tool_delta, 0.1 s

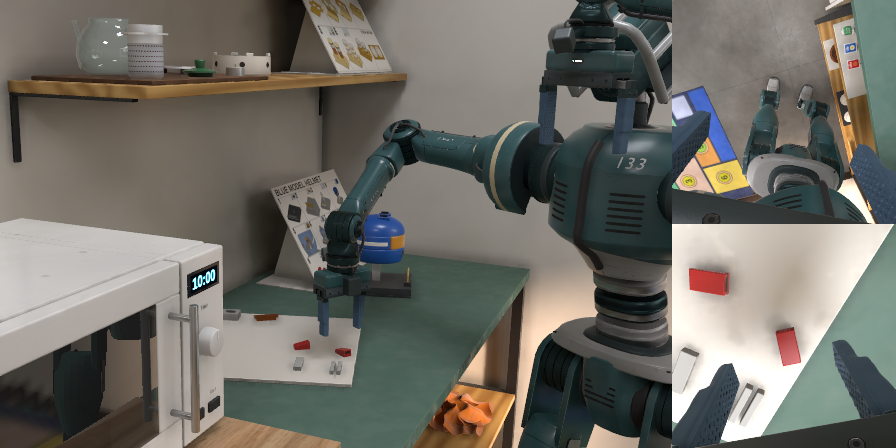R 23 550 1560, 0 100 1, 81 -1 58, 74. L 341 111 1099, 0 100 0, -60 0 80, 110. Base. Camera 619, 0 21 98, 100 -2 0

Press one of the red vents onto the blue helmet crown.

R499497508501500501500 L500500500 B500500500
